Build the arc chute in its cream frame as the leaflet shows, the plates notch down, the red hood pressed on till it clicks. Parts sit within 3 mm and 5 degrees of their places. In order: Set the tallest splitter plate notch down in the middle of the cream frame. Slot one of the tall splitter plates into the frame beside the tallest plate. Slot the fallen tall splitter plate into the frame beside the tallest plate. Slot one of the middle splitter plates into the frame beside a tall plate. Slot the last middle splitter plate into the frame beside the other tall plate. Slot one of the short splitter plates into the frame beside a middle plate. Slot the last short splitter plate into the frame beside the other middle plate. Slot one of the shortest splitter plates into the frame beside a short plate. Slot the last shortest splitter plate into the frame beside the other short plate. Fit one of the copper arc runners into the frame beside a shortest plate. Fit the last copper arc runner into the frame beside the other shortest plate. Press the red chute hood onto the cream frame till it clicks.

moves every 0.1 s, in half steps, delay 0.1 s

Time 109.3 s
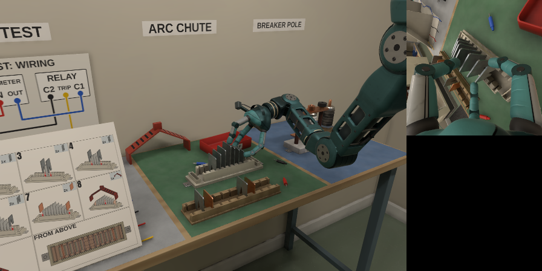C522 R529602476438570465562571534064t500460652i535520652m465520652e595591441

R493456483
R482444464
R469446441
R458454421499500498500
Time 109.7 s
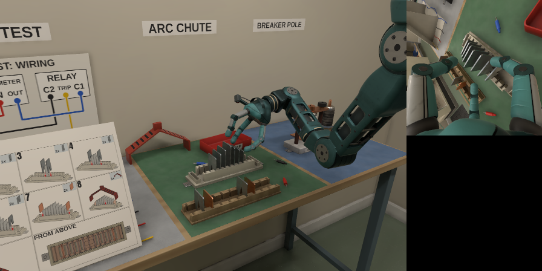C522 R527594472438571466562571534071t500456652i538522652m462522653e594591441

R450468409501500497500
R447480405501500497500
R447494405501500497500
R448502407501500497500
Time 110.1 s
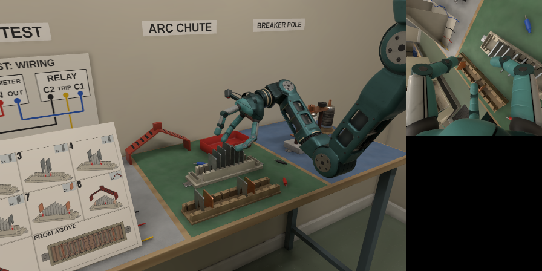C522 R517587454440572466563569535071t500456652i538522652m462522653e590594432

R448510407501500497500
R448518407501500496500
R450528409501500497500
R453536412502500499500
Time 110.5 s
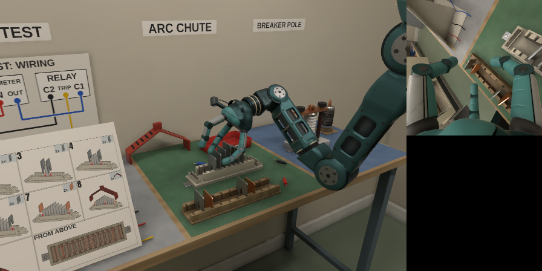C522 R506589435442575467565567536072t500456652i538522652m462522653e588596422

R458544421
R466550431500500500500
R476552451
R486548469
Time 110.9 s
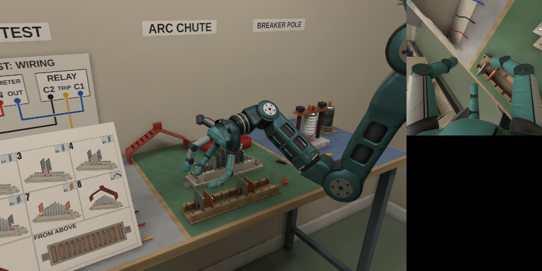C522 R497598418443575468566566536072t500456652i538522652m462522653e590599413

R494538487
R499524496
R500512500
hold
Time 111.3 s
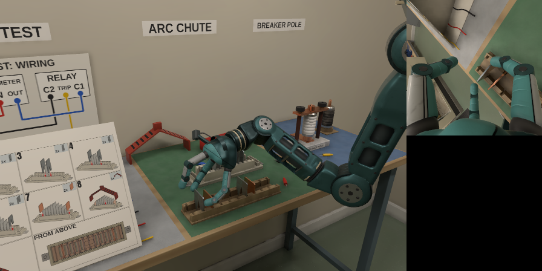C522 R495606414442575468566566536072t500456652i538522652m462522653e593599410

hold
hold
R501500502t500505500i496497500m505497500
R501502502t500511500i491495500m510494500
R501502502t500512500i490494500m510494500
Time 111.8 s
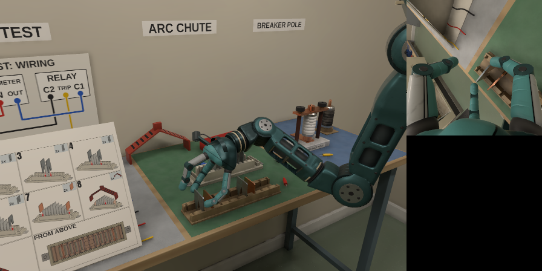C522 R495606414442575468566566536067t500458652i536521652m464521653e594599410

Rt500500499i498499500m502499499
Rt500499499i496498498m503498498
Rt500502499i492495497m508496497
Rt500505499i491495497m508495497
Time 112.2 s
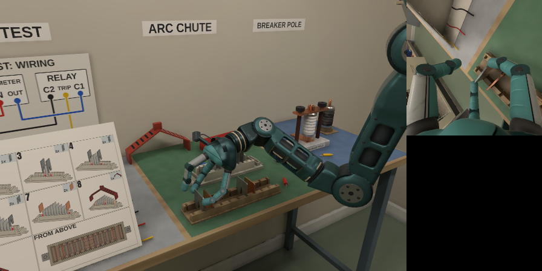C522 R495606414442575468566566536057t500463651i532519652m469518652e594599410

R500498500t500507499i489494497m511494497
R500488500
R500476500
R499458504
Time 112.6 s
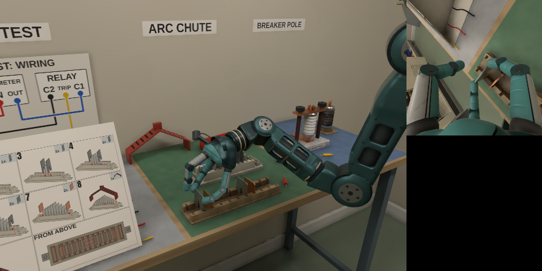C522 R495605414442575468566566536051t500470651i532518651m470517652e593599410

R500444515
R501440542
R503450568
R505466589
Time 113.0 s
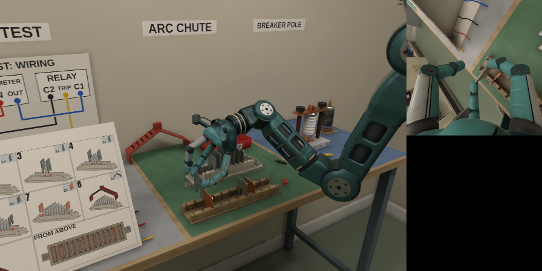C522 R495594420442575468566566536050t500471650i532518651m470517652e588598414

R509482596
R512500599
R514512596
R516518591
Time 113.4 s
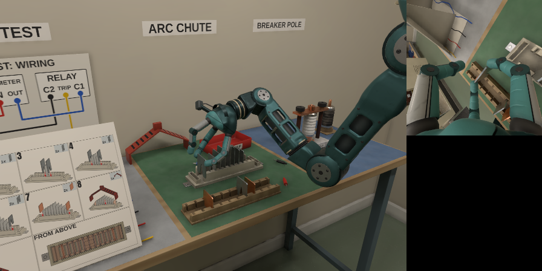C522 R497592440442575468566566536050t500471650i532518651m470517652e583594425

R516520583
R513518567
R510514553
R507508536
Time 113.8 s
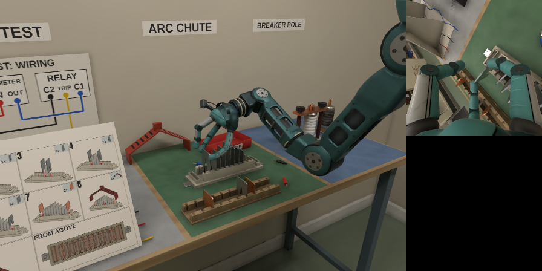C522 R500595456442575468566566536050t500471650i532518651m470517652e583591433

R503504522
R500502508
hold
hold
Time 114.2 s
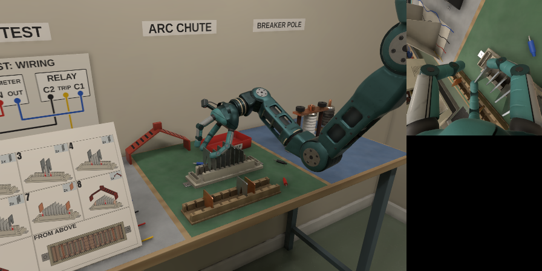C522 R501596460442575468566566536050t500471650i532518651m470517652e582590436

hold
hold
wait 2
R503504501
R503508503
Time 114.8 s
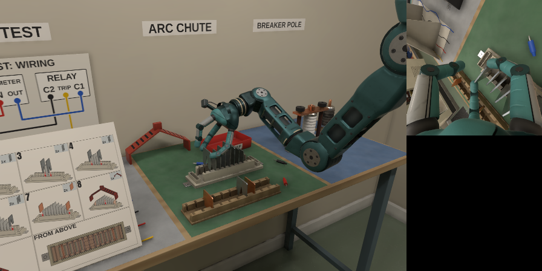C522 R501596460442575468566566536050t500471650i532518651m470517652e582590436

R501512504
R501516502
R500520500
R499524498
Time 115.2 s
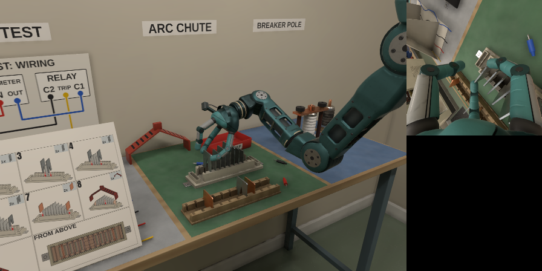C522 R501599461442575468566566536050t500471650i532518651m470517652e583590436

R499524498
R500520500
R500514500
R500510500
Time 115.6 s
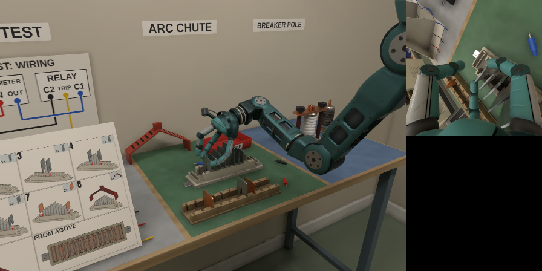C522 R501604460442575468566566536050t500471650i532518651m470517652e584591435

R500506500
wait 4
Rt500498500i492496498m507496498
Rt500493501i498499500m501500500
Rt500490502i502501501m496502501
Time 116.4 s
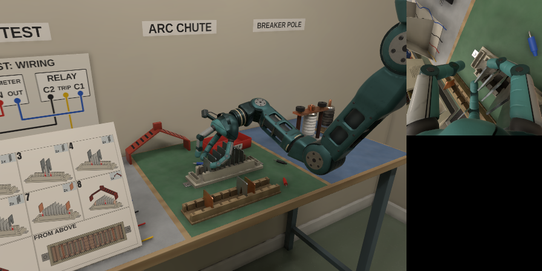C522 R501605460442575468566566536051t500471650i532518652m470517652e584591434

Rt500491502i503502501m495503501
hold
Ri502501500
R500490500t500495500i504502500m496502500
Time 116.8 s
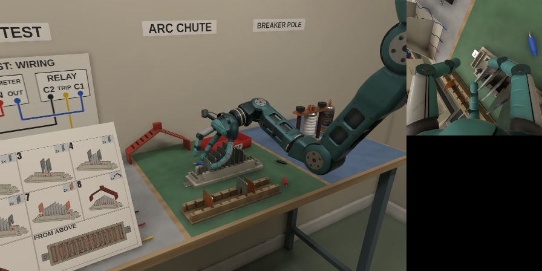C522 R501605461442575468566566536063t500460653i535520653m466520653e584591434

R501476497
R510456484
R521446468t500499500
R540450446499500503500
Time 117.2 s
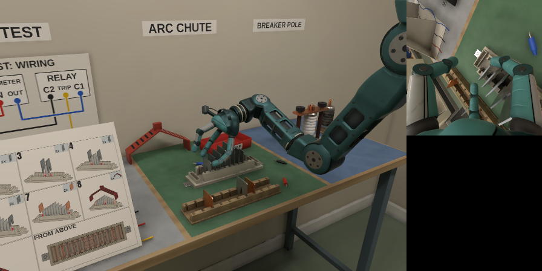C522 R502600459442575468566566536071t500456653i538522653m462522653e584591434

R557464428497498503500
R568488422497498503500
R572508423497500505500
R567526426497500505500
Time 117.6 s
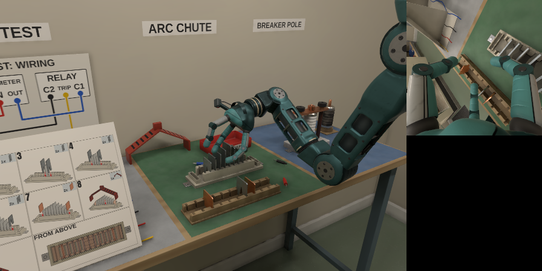C522 R512593446441574467565567536072t500456653i538522653m462522653e591596425

R557538436497498503500
R540548454
R525550471
R511540488
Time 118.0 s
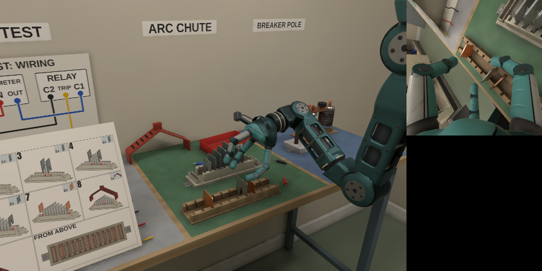C522 R524600432439572466563570535072t500456653i538522653m462522653e603601409

R503526497
R498514501
hold
hold
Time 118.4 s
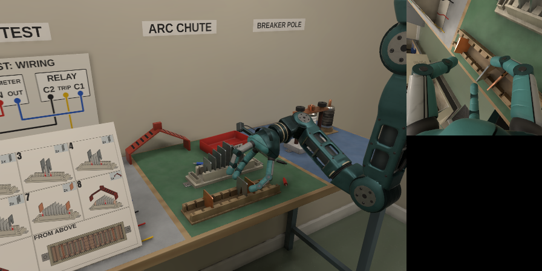C522 R526606431439572466563570535072t500456653i538522653m462522653e606601405

hold
R501500502t500505500i496497500m505497500
R501502502t500511500i491495500m509495500
Rt500512500i490494500m510494500
Rt500504499i495497499m505497499
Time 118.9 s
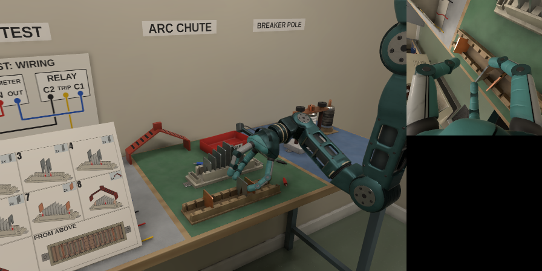C522 R526606431439572466563570535059t500463653i533519653m468519653e605601405

Rt500503498i493496497m507496497
Rt500504498i490494496m510494496
hold
R500498500m509495497
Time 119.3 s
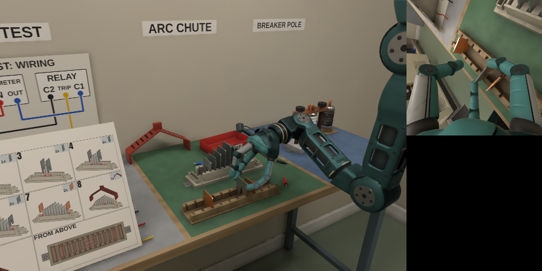C522 R526607431439572466563569535052t500469651i532518652m470518652e605601405

R500488500
R501474502
R502452506
R505434517
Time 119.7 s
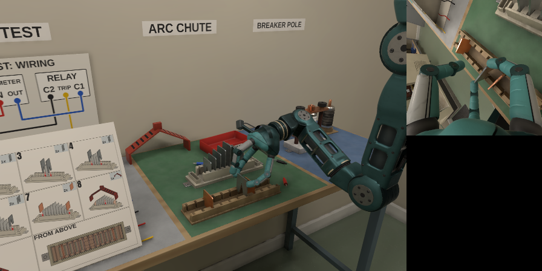C522 R526603431440572466563569535051t500470650i532518652m470518652e605601406

R516434543
R528446569
R540468586
R546488592
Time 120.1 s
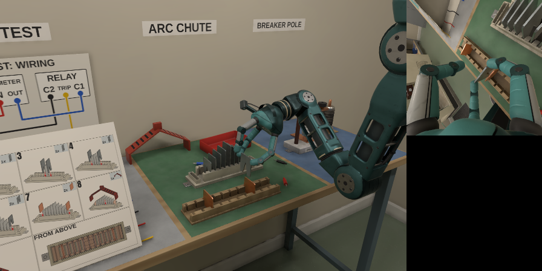C522 R530590442439572466563570535051t500470650i532518652m470518652e600599417

R538506595
R529516598
R509522594
R492522587
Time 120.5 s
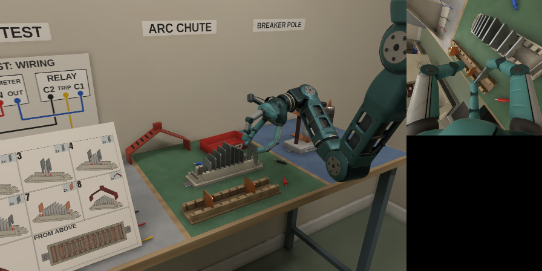C522 R538592462439571465562570535051t500470650i532518652m470518652e599596431

R480520571
R478514555
R482510535
R488504521
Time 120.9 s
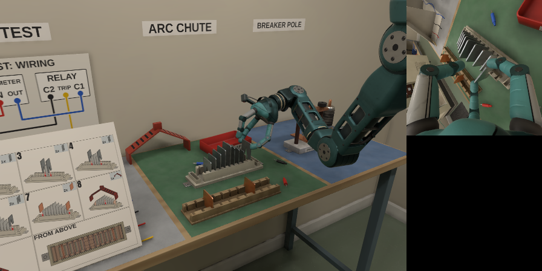C522 R534596476440572465563570535051t500470650i532518652m470517652e597591442

R494502508
hold
hold
hold
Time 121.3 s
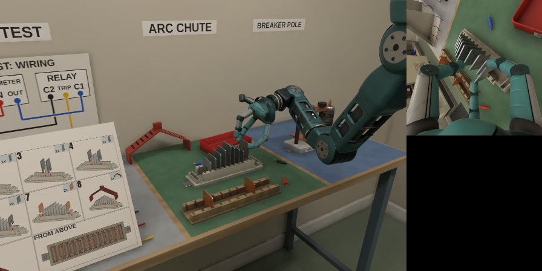C522 R533596478440572466563570535051t500470650i532518652m470517652e596589444

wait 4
R501504502
R499508503
R499512503
R500514500
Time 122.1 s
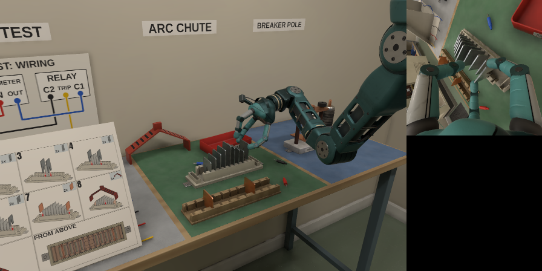C522 R533597478439572466563570535051t500470650i532518652m470517652e596589444

R500520500t500498500i492496498m507496498
R500526500t500496502i496498500m503498500
R499524498t500495502i499499501m500500501
R499520498
